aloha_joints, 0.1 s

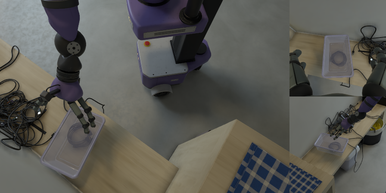R joints -28 42 27 114 24 -18 49, 445 481 218, 37 58 -73, 84 -54 0, 126, tips 18 -94 133, 18 94 134, -18 93 134, -18 -94 134. Torso joints 346. Camera 214 654 787, -7 -34 -94, -99 17 1
[-0.487, 0.742, 0.469, 1.988, 0.421, -0.308, 0.847, 1.00, 0.018, -0.094, 0.133, 0.018, 0.094, 0.134, -0.018, 0.093, 0.134, -0.018, -0.094, 0.134, 0.346]

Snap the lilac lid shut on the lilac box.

done
